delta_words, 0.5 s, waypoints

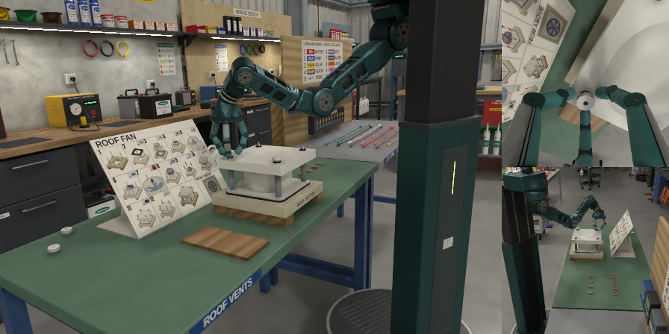R -79 240 1106, 1 100 0, 85 -1 -53, 37, tips 0 -26 152, 23 14 152, -23 13 152. Base. Camera 1233, -2 26 97, 100 6 0

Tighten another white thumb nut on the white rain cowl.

R left 1 away 1 ccw 34 close 14t500504500i494497499m506496498 B500500500
